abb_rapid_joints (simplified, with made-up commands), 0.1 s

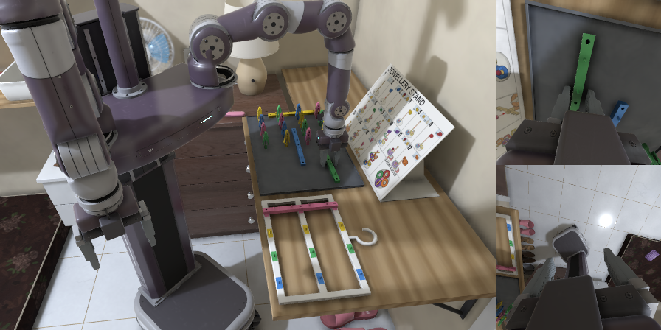R joints 21 17 11 142 1 9 -2, 281 -269 271, 1 0 -100, -34 -94 0, 94. L joints 51 75 6 95 -1 4 -93, 291 479 21, 0 0 -100, -68 -73 0, 32. Torso joints 883. Base. Camera 743 -407 802, -53 56 -63, 74 67 -3
T_ROB_R: MoveAbsJ [20.5,17.1,11.4,141.8,1.1,9.3,-1.7], v10, fine, tool0;
T_ROB_R: g_MoveTo 94.0;
T_ROB_L: MoveAbsJ [51.5,74.9,6.3,94.9,-1.1,3.5,-93.4], v10, fine, tool0;
T_ROB_L: g_MoveTo 31.8;
Set_torso [883.0];
Set_base [0.0,0.0,0.0];

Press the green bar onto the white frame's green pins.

T_ROB_L: MoveAbsJ [51.4,74.9,6.3,94.8,-1.2,3.7,-92.8], v10, fine, tool0;
T_ROB_L: g_MoveTo 0.0;
